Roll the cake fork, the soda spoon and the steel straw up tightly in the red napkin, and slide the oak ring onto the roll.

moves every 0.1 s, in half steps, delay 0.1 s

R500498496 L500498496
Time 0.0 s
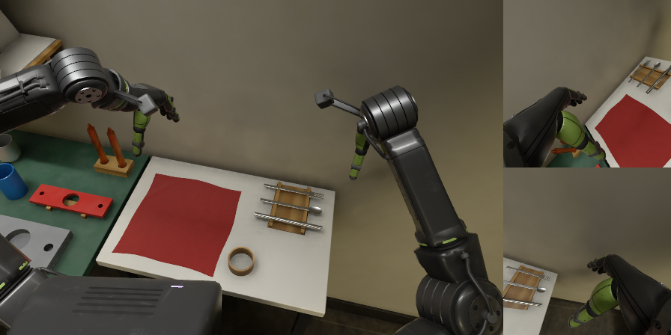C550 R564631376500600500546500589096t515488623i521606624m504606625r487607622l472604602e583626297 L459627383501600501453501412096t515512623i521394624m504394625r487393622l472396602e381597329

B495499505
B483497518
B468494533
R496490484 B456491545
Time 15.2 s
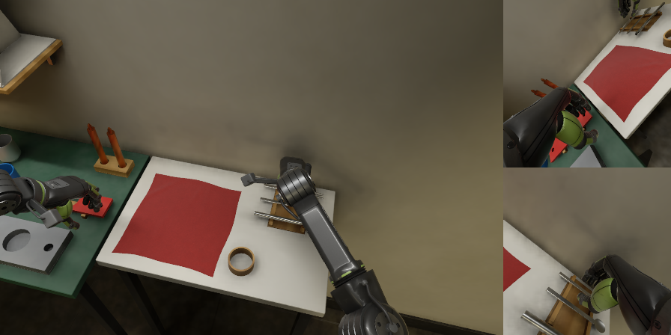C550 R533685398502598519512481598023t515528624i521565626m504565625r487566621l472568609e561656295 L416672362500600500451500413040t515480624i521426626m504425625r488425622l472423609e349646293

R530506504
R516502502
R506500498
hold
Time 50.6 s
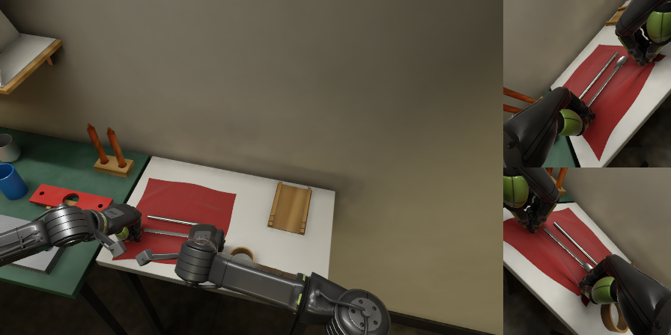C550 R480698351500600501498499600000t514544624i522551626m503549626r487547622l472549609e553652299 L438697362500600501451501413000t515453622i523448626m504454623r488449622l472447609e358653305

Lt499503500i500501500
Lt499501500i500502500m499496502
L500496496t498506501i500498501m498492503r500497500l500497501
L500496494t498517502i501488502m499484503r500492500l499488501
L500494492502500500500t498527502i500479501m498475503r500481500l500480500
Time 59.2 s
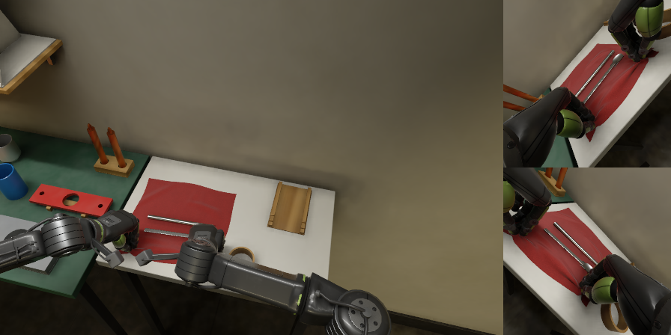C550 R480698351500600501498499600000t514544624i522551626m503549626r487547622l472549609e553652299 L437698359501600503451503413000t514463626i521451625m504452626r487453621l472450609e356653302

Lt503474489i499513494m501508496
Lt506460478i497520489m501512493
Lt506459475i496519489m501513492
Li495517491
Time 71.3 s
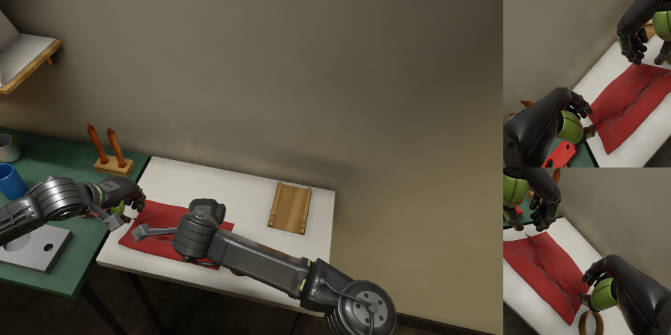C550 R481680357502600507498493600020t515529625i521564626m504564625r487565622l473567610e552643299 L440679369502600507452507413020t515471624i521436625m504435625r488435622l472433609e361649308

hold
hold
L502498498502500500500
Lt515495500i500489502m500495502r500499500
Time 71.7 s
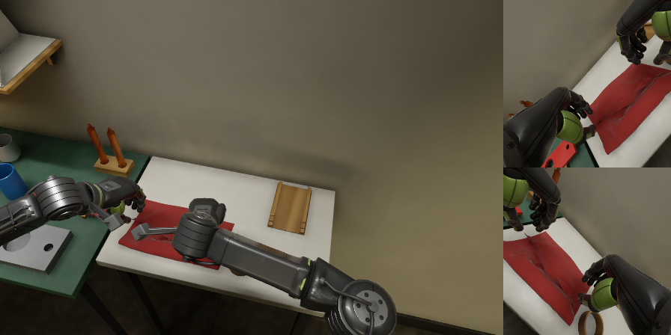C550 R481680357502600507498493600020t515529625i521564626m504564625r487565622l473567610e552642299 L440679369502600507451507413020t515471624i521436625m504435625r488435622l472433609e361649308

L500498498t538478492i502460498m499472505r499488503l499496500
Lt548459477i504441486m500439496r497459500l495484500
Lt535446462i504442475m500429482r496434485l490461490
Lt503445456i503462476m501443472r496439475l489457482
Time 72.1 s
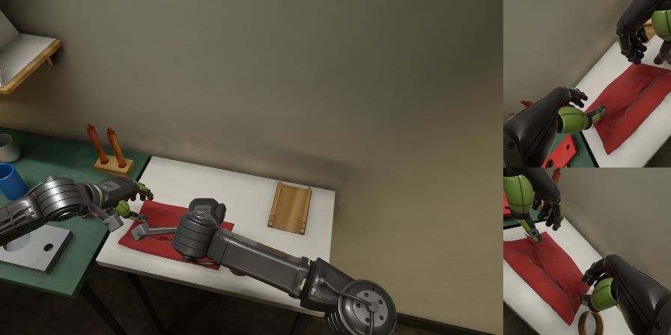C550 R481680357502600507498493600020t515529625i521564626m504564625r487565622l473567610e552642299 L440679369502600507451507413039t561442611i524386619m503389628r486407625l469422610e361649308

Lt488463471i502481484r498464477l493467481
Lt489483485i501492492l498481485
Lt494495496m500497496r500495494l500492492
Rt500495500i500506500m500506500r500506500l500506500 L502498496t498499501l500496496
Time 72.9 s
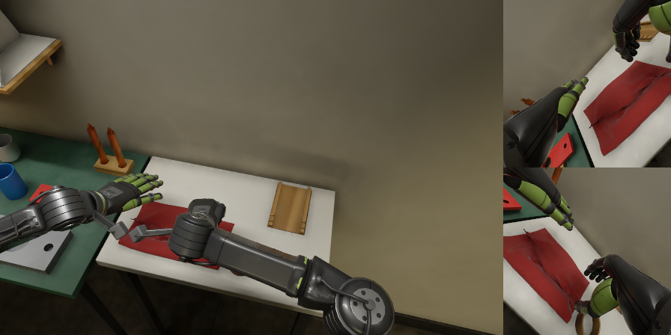C550 R482680357509599506498494600063t515508625i521587626m504585626r487586622l472589609e551641299 L441682368502599512456512411029t556396575i527357597m504346601r483355597l460377585e360650308

R514496490498502468500l500503499 L522546472526480500500t500500499
R514496490498500468500 L524550470526478500500t501500500
R516498490498500468500 L524548472524478500500t497499500l500499499
R516498490498502468500 L524548474524478500500t499500500
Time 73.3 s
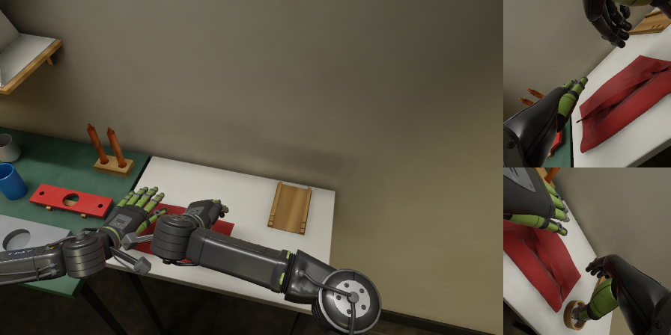C550 R486679355532595505497496600078t515500625i521593626m504593625r487594621l472595607e545636301 L445693363499595530471529409029t556396574i527357597m504346601r483355597l460378586e362655309

R514498490498502468500 L522546474526478500500t498499500
R514498490498500466500e464492506 L522546474524480500500t502501500l499499498
R514498490498500466500 L518544480520484500500
R516500490498502468500 L514544486514488500500
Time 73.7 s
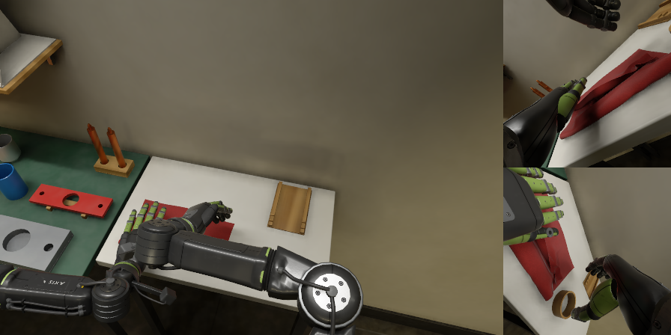C550 R490679353557582502498499600078t515500625i521593626m504593625r487594621l472595607e536632302 L450705358494588548487547413029t554396574i527357597m504346601r483355597l460377586e373668315

R520502490500502472500 L508540492508494500500l500499499
R524508488500500478500 L504536496t501500500
R536516486498500486500 L500528498l500498498e504504500
R546524486e528486492 L500518498l500498498
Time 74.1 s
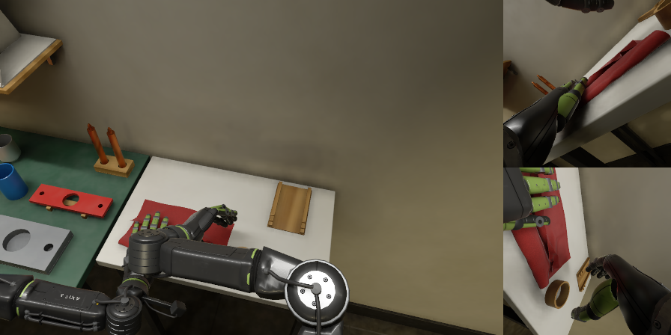C550 R495680351570572502498500600078t515500625i521593626m504593625r487594621l472595607e534631302 L451712357492586551490550414029t556396574i527357597m504346601r483355597l460377585e375673315

R542524488e528486492 L502508498
R528516490 Lt501501501
R514508494 Lt501502502
Ll500501501
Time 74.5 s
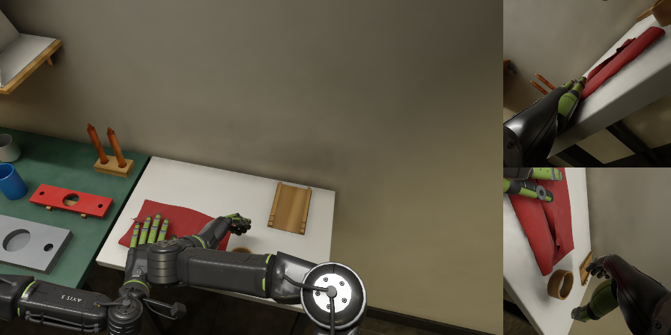C550 R503685349571571501498500600078t515500625i521593626m504593625r487594621l472595607e539629301 L451713357493586551490551414028t554395573i527357597m504346601r483355597l460376584e376673315

hold
Lt503503503l500501501
Lt501502503
Lt503503503
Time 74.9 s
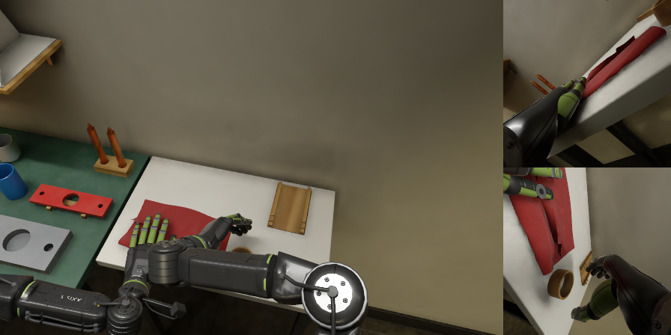C550 R503685349571571501498500600078t515500625i521593626m504593625r487594621l472595607e540629301 L451713357494586551490551414028t554395573i527357597m504346601r483355597l460377585e375673315

Lt503503503
hold
Lt502502503
Lt503503503
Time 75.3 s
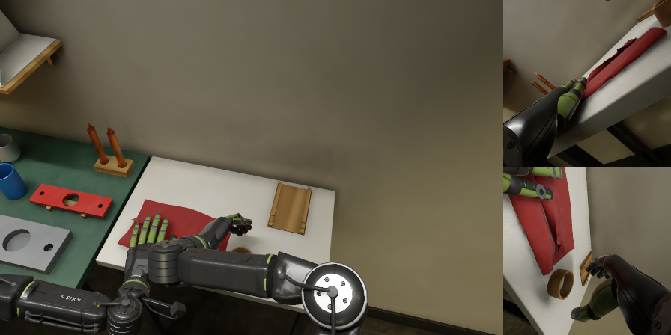C550 R503685349571571501498500600078t515500625i521593626m504593625r487594621l472595607e540629301 L451713357494586551491551414029t554396574i527357597m504346601r483355597l460377585e375673315

Lt503503503
Lt503503503
hold
hold
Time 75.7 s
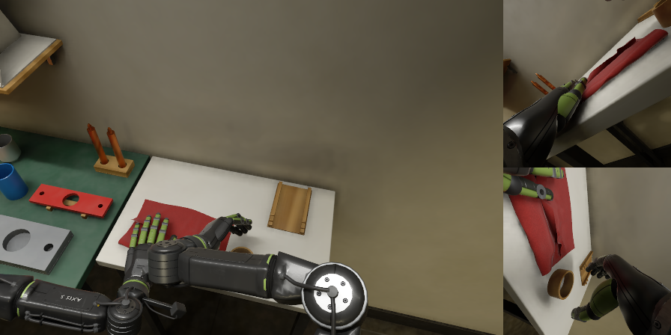C550 R503685349571571501498500600078t515500625i521593626m504593625r487594621l472595607e540629301 L451713357494586551491551414029t555396574i527357597m504346601r483355597l460377585e375673315

hold
L502506506
L504506516
L506504528
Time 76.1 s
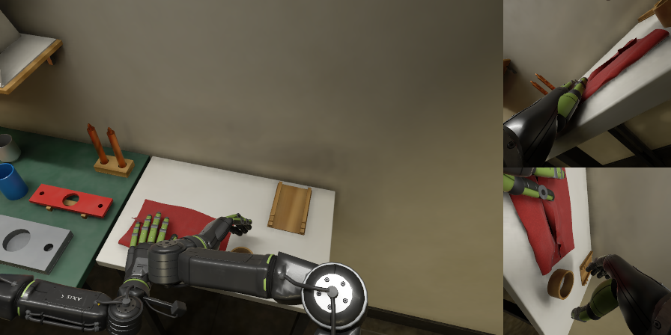C550 R503685349571571501498500600078t515500625i521593626m504593625r487594621l472595607e540629301 L451713358494586551491551414030t555396575i527357597m504346601r483355597l460377585e376673315

L508506536
L510506542
L510506542t503502502
L510506542
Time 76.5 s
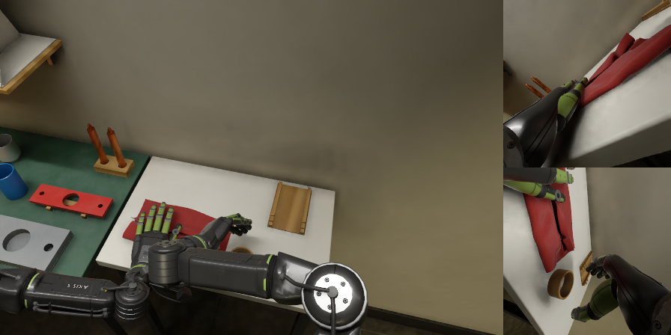C550 R503685349571571501498500600078t515500625i521593626m504593625r487594621l472595607e540629301 L454712367494586551491551414030t556397575i527357597m504346601r483355597l460377585e377672317

L510506540
L508506542
L508506542t502502501e518494512
L510506542t502501500e520492514
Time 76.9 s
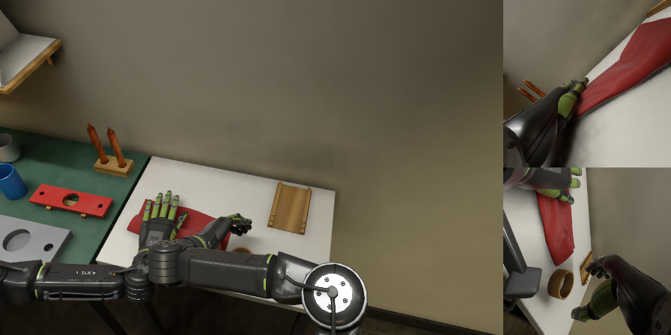C550 R503685349571571501498500600078t515500625i521593626m504593625r487594621l472595607e540629301 L456712376494586551490550414031t557398576i527357597m504346601r483355597l460377585e380672319

L510508542t501500499
L510508542
L510504538t500499499
L508492528t500499499
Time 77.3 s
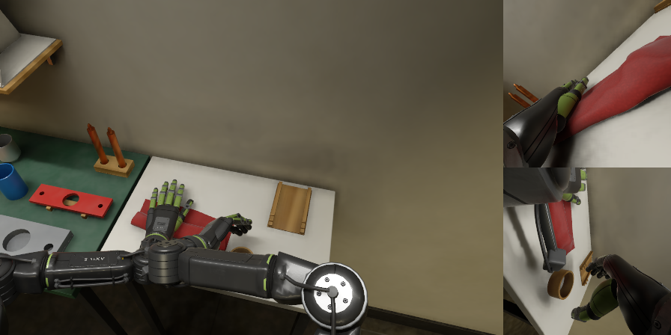C550 R503685349571571501498500600078t515500625i521593626m504593625r487594621l472595607e540629300 L458712386493586550490549414030t557397575i527357597m504346601r483355597l460377585e384670321

L504476514t499499499
L498466484
L490468452
L488484440t499500500e476492490
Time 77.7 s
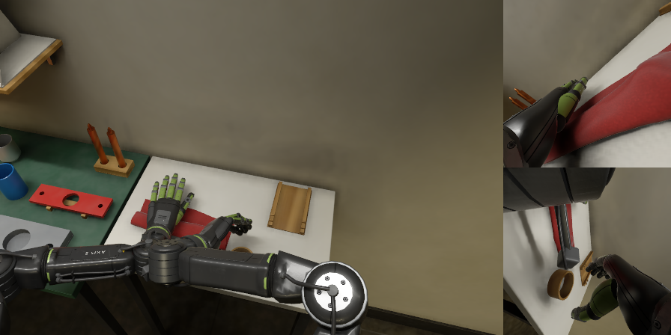C550 R503685349571571501498500600078t515500625i521593626m504593625r487594621l472595607e540629300 L458707384493586550490550414029t556396574i527357597m504346601r483355597l460377585e383669321

L488502446
L492520464
L496532480
L500526488
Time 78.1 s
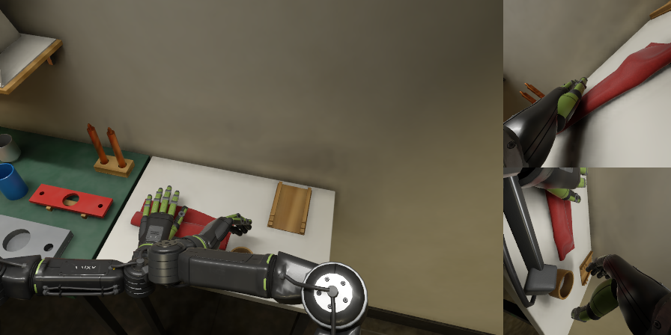C550 R503685349571571501498500600078t515500625i521593626m504593625r487594621l472595607e540629300 L455710376493586551490550414029t555396574i527357597m504346601r483355597l460377585e380670320

L500518492
L500510494t501500501
hold
hold
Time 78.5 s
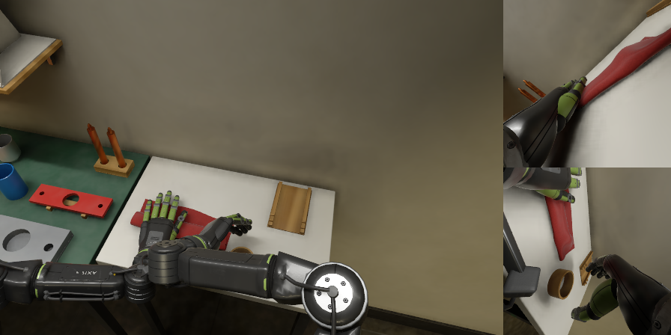C550 R503685349571571501498500600078t515500625i521593626m504593625r487594621l472595607e540629300 L456712375493586551490550414028t556395573i527357597m504346601r483355597l460377585e380672319

Lt501501502
Lt500501502
Lt499501503
Lt501502503
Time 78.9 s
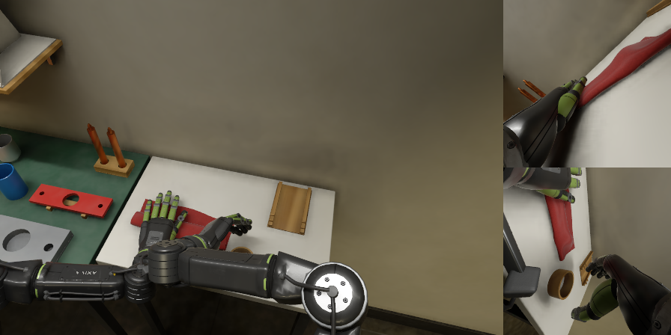C550 R503685349571571501499500600078t515500625i521593626m504593625r487594621l472595607e540629300 L455712375493586551490550414028t555395573i527357597m504346601r483355597l460377585e380672319

Lt502502503
hold
Lt503503503
Lt502503503
